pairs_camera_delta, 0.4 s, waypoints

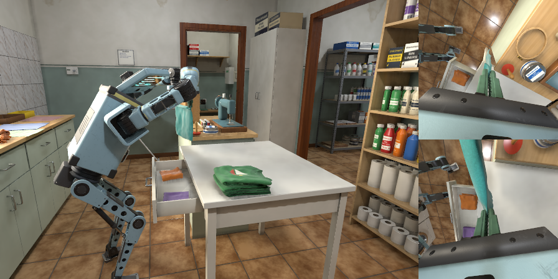R -125 -220 1540, 0 97 24, 85 -12 51, 4. L -244 -271 1729, 0 97 25, 86 -13 49, 4. Base. Camera 1291, 1 -97 -25

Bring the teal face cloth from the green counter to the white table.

R: position x=+0 y=+0 z=+0 rotation rx=-0.1 ry=+0.1 rz=+0.0 grip=+1 | L: position x=+0 y=+0 z=+0 rotation rx=+0.0 ry=+0.1 rz=+0.0 grip=+1 | base forward=-17 left=-55 turn_left=-7.3
